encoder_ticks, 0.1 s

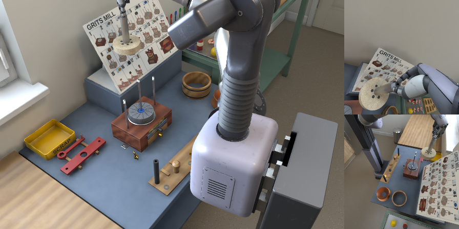R joints 135 52 61 67 80 85 -127, 573 -399 1245, 0 -1 -100, 71 -71 1, 4, tips 13 28 104, 13 51 105, 5 38 53, -8 37 47. Torso joints 828. Base. Camera -55 506 1795, 32 -65 -69, -90 -44 -1
3581,2640,2742,2812,2963,3017,603,4,13,28,104,13,51,105,5,38,53,-8,37,47,828,0,0,2048

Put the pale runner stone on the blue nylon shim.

3623,2717,2732,2985,2936,3045,668,0,16,61,86,20,18,85,5,38,53,-8,37,47,829,0,0,2048
